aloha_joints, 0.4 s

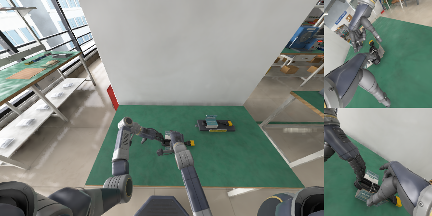R joints 42 -17 -59 105 -25 -40 20, 459 -53 80, 32 12 -94, 95 -1 32, 72, tips 15 -13 123, 15 106 123, 6 43 74, -10 40 66, -21 39 60. L joints -15 25 25 67 36 -96 -95, 469 70 27, 0 -16 -99, 0 99 -16, 96, tips 14 28 116, 19 -116 117, 3 -119 120, -14 -112 117, -28 -104 103. Torso joints 631. Base. Camera 114 2 715, 71 1 -71, 1 -100 0
[-0.269, 0.441, 0.432, 1.176, 0.622, -1.669, -1.654, 1.00, 0.014, 0.028, 0.116, 0.019, -0.116, 0.117, 0.003, -0.119, 0.120, -0.014, -0.112, 0.117, -0.028, -0.104, 0.103, 0.738, -0.304, -1.023, 1.835, -0.435, -0.699, 0.349, 0.75, 0.015, -0.013, 0.123, 0.015, 0.106, 0.123, 0.006, 0.043, 0.074, -0.010, 0.040, 0.066, -0.021, 0.039, 0.060, 0.631, 0.000, 0.000, 0.000]

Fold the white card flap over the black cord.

[-0.267, 0.441, 0.430, 1.163, 0.618, -1.660, -1.661, 1.00, 0.013, 0.028, 0.116, 0.019, -0.116, 0.117, 0.003, -0.120, 0.121, -0.014, -0.112, 0.117, -0.029, -0.105, 0.102, 0.739, -0.303, -1.024, 1.834, -0.434, -0.700, 0.349, 0.75, 0.015, -0.013, 0.123, 0.015, 0.105, 0.124, 0.006, 0.044, 0.074, -0.010, 0.040, 0.066, -0.021, 0.039, 0.059, 0.630, 0.000, 0.000, 0.000]
